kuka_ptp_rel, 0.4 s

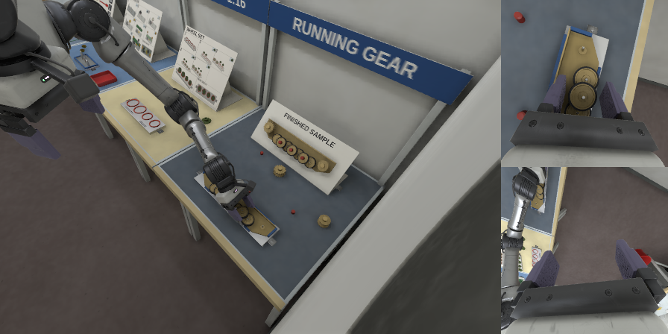R joints 109 11 -84 86 -72 97 46, 496 38 537, 2 6 -100, 51 -86 -5, 94. L joints 17 30 -24 85 13 -52 -149, 593 337 53, 67 7 -74, 11 -99 0, 57. Torso joints 459. Base. Camera 894 21 799, -44 48 -76, 70 71 5

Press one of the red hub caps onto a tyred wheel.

R: PTP_REL {A1 -0.05, A2 0.04, A3 -0.03, A4 0.11, A5 -0.03, A6 -0.06, A7 0.06}
L: PTP_REL {A1 -0.24, A2 -0.13, A3 1.88, A4 3.42, A5 -1.89, A6 -5.58, A7 3.44}
